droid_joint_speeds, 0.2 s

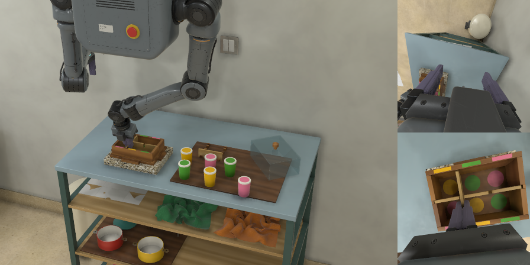R joints 16 -5 -100 64 6 -70 -85, 200 137 80, 34 0 -94, -1 -100 0, 5. L joints -2 3 22 105 14 -105 57, 386 417 277, 1 -1 -100, 100 3 1, 94. Torso joints 771. Base. Camera -1598 -791 1288, 82 28 -50, 32 -95 0

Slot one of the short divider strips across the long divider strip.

[0.00, 0.00, 0.00, 0.00, 0.00, 0.00, 0.00, 0.75, 0.00, 0.00, 0.00, 0.00, 0.00, 0.00, 0.00, 0.00, 0.000, 0.000, 0.000, 0.00]
